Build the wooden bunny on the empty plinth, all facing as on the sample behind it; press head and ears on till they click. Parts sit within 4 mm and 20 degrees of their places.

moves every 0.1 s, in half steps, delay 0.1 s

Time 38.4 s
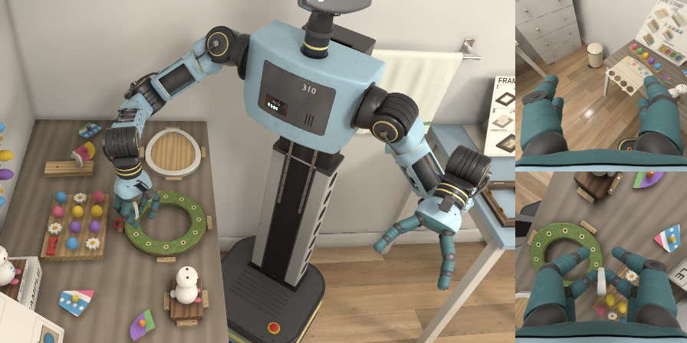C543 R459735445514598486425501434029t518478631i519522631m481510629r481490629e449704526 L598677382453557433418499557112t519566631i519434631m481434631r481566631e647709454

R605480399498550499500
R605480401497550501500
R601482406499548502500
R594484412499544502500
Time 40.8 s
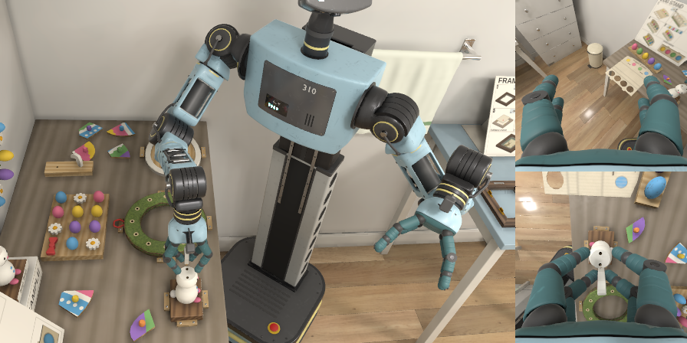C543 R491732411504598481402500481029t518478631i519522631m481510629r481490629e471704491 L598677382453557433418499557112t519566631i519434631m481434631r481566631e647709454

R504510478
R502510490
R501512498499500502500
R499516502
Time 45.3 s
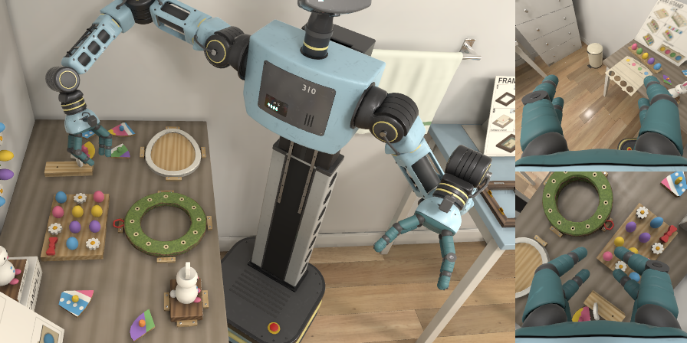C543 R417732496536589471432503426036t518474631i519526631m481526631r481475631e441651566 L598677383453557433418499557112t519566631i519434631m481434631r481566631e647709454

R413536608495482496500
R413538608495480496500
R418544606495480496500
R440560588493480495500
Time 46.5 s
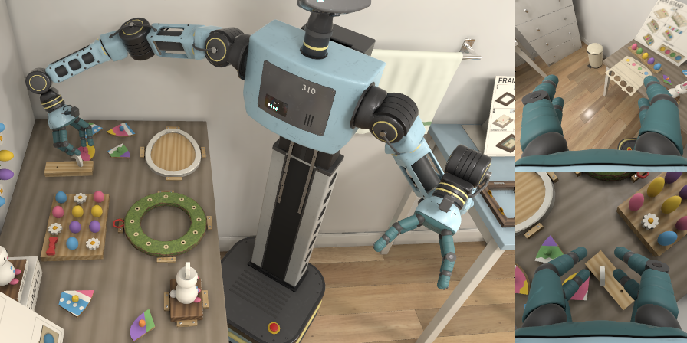C543 R398752523547584474451500413036t518474631i519526631m481526631r481475631e440676560 L598677383453557433418499557112t519566631i519434631m481434631r481566631e647709454

hold
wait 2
R504498500
hold
R504498500
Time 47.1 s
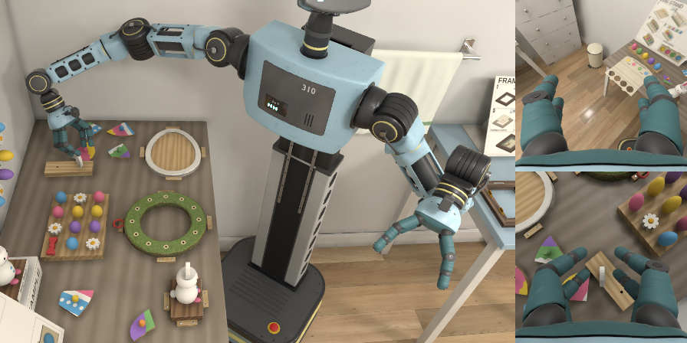C543 R398752523547584474451501413036t518474631i519526631m481526631r481475631e440676560 L598677383453557433418499557112t519566631i519434631m481434631r481566631e647709454

hold
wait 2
R502514501500502500500t500504499i500495499m500495499r500505499
R503534499t500516495i500476492m500477492r500523492
R503550499t500506498i500491498m500491498r500509498
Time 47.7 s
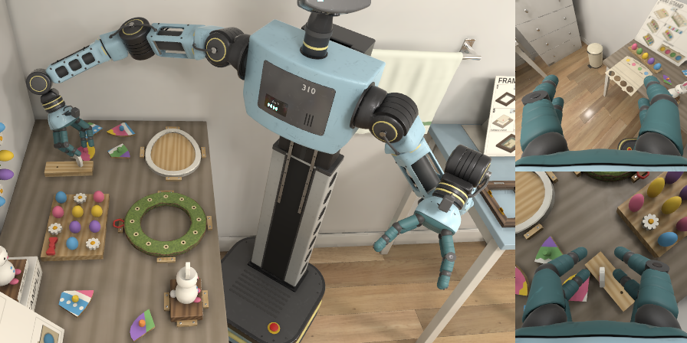C543 R399752523547584474451501413035t518474631i519525631m481525631r481475631e440676560 L598677383453557433418499557112t519566631i519434631m481434631r481566631e647709454

R503558499500502500500t500518493i500473488m500474488r500527488
R500552500t500494503i500510504m500510504r500490504
R502544501
R502530501m500514505r500485505
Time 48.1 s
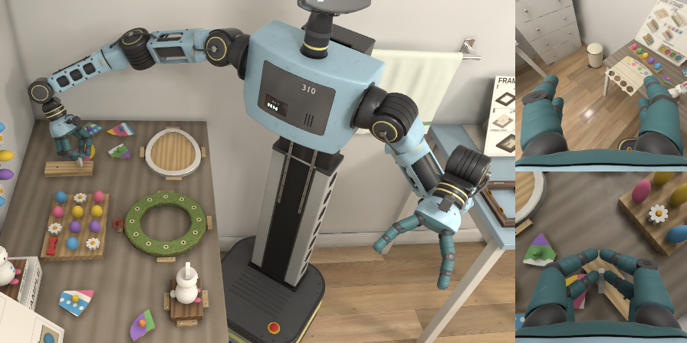C543 R399760523547584473450501414000t518489627i519505625m481511627r481489627e440683556 L598677383453557433418499557112t519566631i519434631m481434631r481566631e647709454

Rm500507502r500492502
Rr500497500
Rm500499500r500501500
Ri500501500m500499500
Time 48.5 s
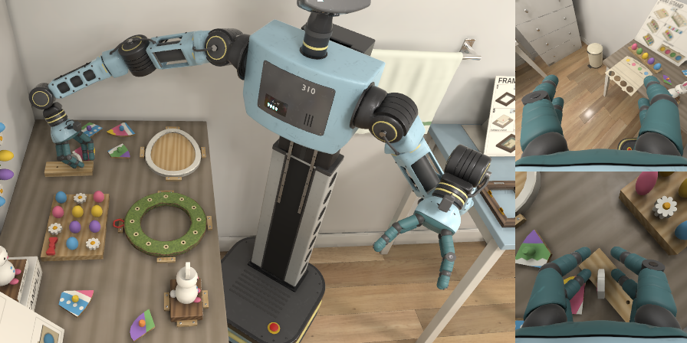C543 R398764523547584473449501414027t518478631i519521631m481523631r481477631e440686554 L598677383453557433418499557112t519566631i519434631m481434631r481566631e647709454

Rr500501500
Rt500499500i500501500m500487500r500513500
Rm500479493r500521493
Rm500479492r500521492
Rm500482492r500518492
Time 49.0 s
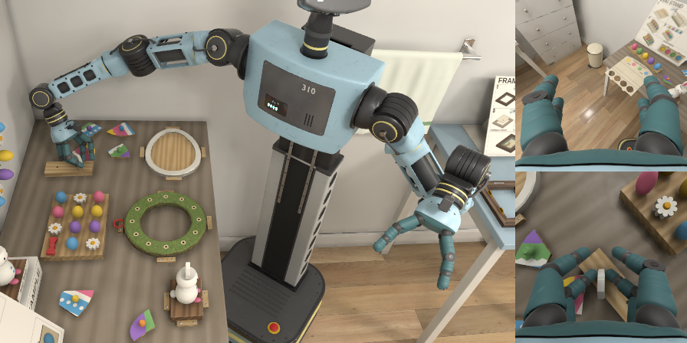C543 R399764523547584473449501414028t518478631i519522631m481511630r481489630e440686554 L598677383453557433418499557112t519566631i519434631m481434631r481566631e647709454

Rm500481490r500519490
Rr500519490
hold
Rm500481490
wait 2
R502478501
R502454501499504502500
R508420495501510503500
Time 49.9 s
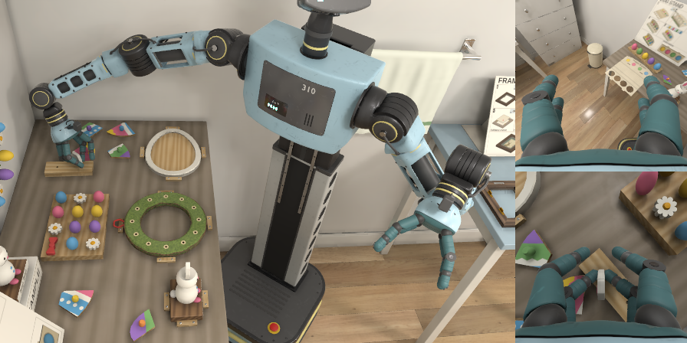C543 R399764522547584473449501414029t518477631i519522631m481510629r481490629e440685554 L598677383453557433418499557112t519566631i519434631m481434631r481566631e647709454

R520400482501518503500
R546404453504522501500
R575424424504526501500
R595448404504528500500e503380514
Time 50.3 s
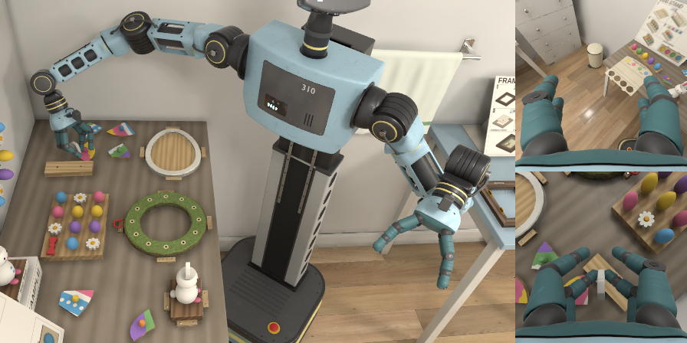C543 R400751520542586471443500418029t518477631i519522631m481510629r481490629e440670564 L598677383453557433418499557112t519566631i519434631m481434631r481566631e647709454

R605466395503528499500e505412504
R606474393503528499500
R606476393502526501500
R606478393502526501500
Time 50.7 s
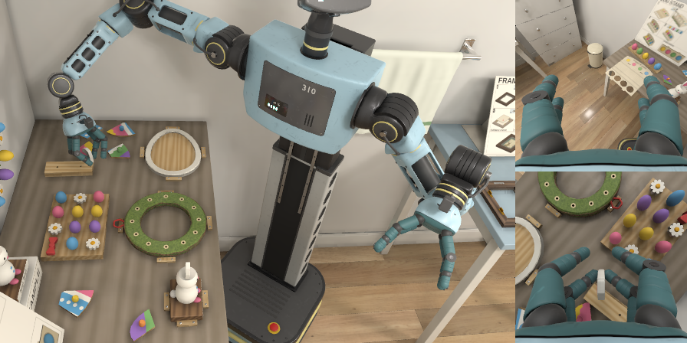C543 R415744503537587468432502427029t518477631i519522631m481510629r481490629e440653565 L598677382453557433418499557112t519566631i519434631m481434631r481566631e647709454

R604478392501526503500
R605478390501526503500
R605478388502524501500
R605478388502524501500
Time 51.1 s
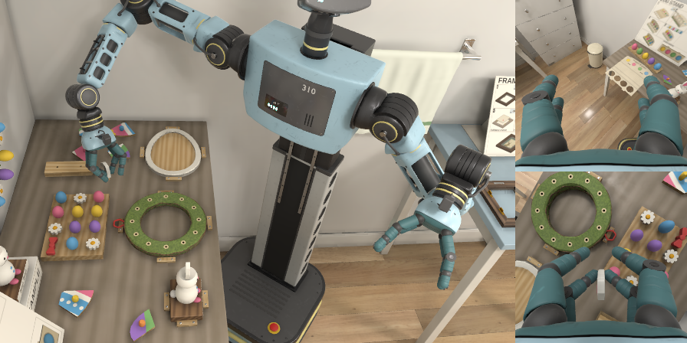C543 R431741486531589466422503438029t518477631i519522631m481510629r481490629e440651564 L598677383453557433418499557112t519566631i519434631m481434631r481566631e647709454

R600478391501528503500
R594476390500530504500
R593474388500530506500
R596474385500528504500
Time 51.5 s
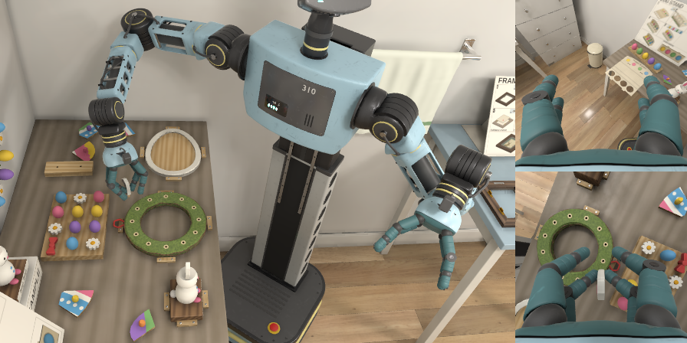C543 R448738469526590464414504449029t518477631i519522631m481510629r481490629e441675564 L598677383453557433418499557112t519566631i519434631m481434631r481566631e647709454

R600476384500526504500
R602476385503526503500
R603476388503526503500
R605476390503526503500
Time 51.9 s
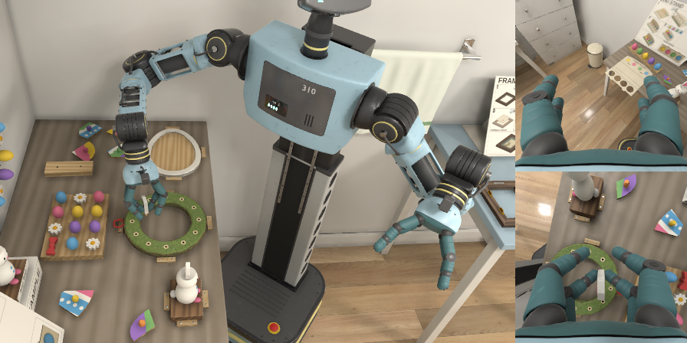C543 R463735450519591462408503462029t518477631i519522631m481510629r481490629e444697546 L598677382453558433418499557112t519566631i519434631m481434631r481566631e647709454

R604476392501526503500
R600478397501524503500
R593480405501522503500
R575484422501518503500
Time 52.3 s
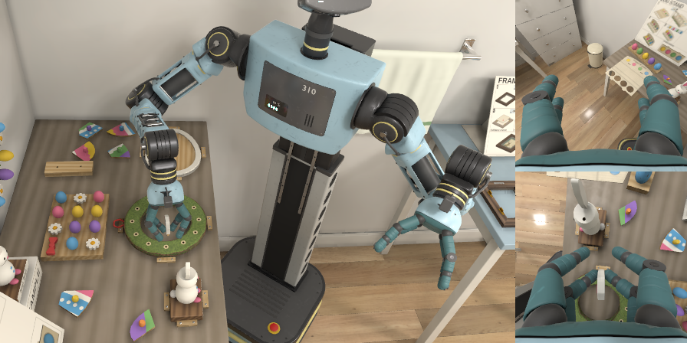C543 R479731432512592462403502476029t518477631i519522631m481510629r481490629e451705522 L598677382453557433418499557112t519566631i519434631m481434631r481566631e647709454

R557488443501514503500
R532492467
hold
R503498499498502499500
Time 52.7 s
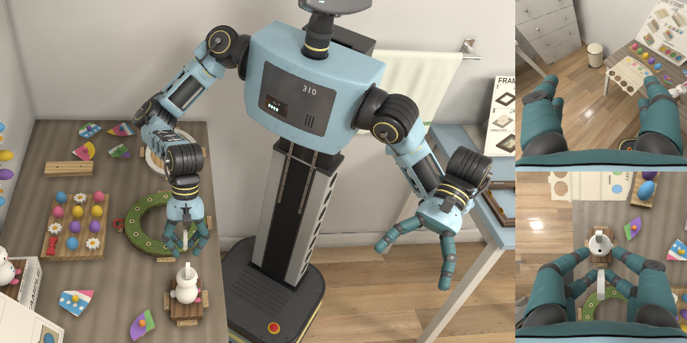C543 R489729421507593463401501484029t518477631i519522631m481510629r481490629e458706507 L598677382453557433418499557112t519566631i519434631m481434631r481566631e647709454

R501500503
hold
hold
R502506490503500499500
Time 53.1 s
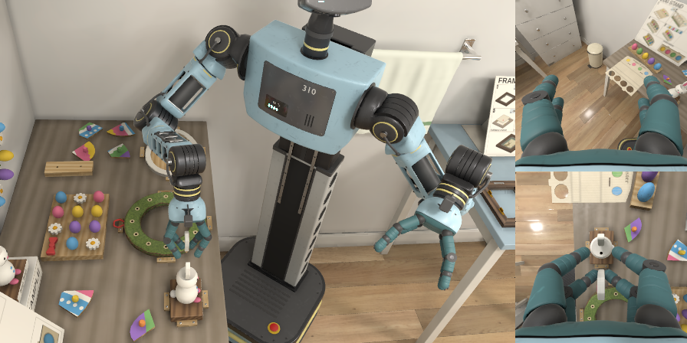C543 R490729420507592462401501485029t518477631i519522631m481510629r481490629e459706507 L598677382453557433418499557112t519566631i519434631m481434631r481566631e647709454

R503512475504500500500
R506516464506500500500
R507518460508500501500
R505516465
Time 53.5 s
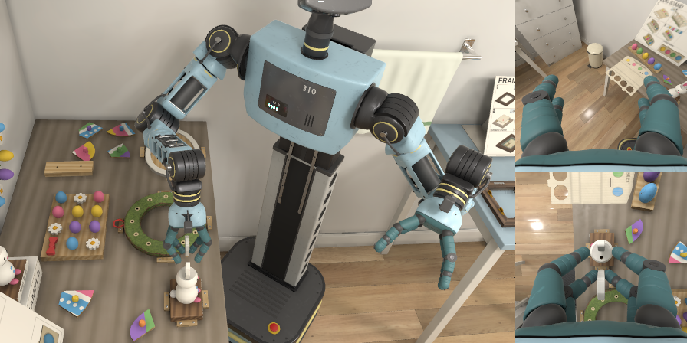C543 R490731417507593464401502485029t518477631i519522631m481510629r481490629e460706504 L598677382453557433418499557112t519566631i519434631m481434631r481566631e647709454

R505512476504500500500
R502512488
R500514496
R500516500500500500500
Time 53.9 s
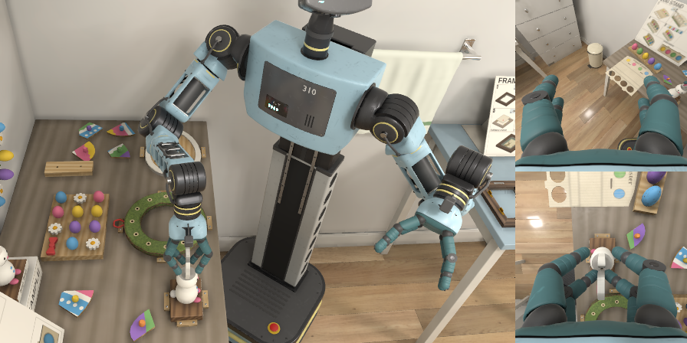C543 R491733412507594467401502485029t518477631i519522631m481510629r481490629e463705499 L598677382453557433418499557112t519566631i519434631m481434631r481566631e647709454

R499518502
hold
hold
hold
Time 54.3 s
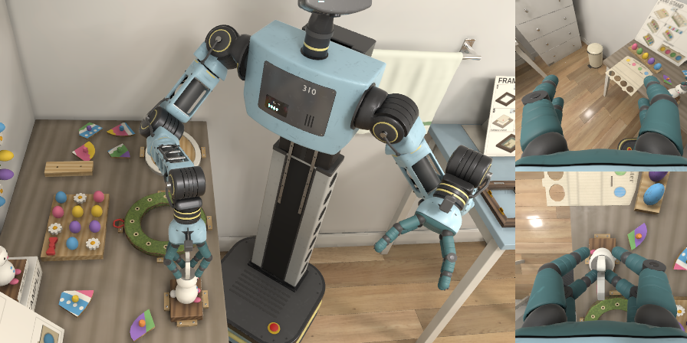C543 R491736411507594467401502485029t518477631i519522631m481510629r481490629e464705499 L598677382453557433418499557112t519566631i519434631m481434631r481566631e647709454

hold
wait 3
R497500503
R496500505
hold
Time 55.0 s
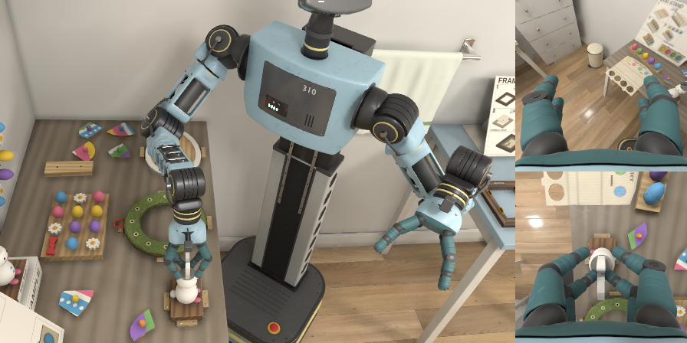C543 R491737411507594467401502485029t518477631i519522631m481510629r481490629e464706499 L598677382453557433418499557112t519566631i519434631m481434631r481566631e647709454

hold
hold
R499502502m500485493r500514493
R499506502m500495498r500505498
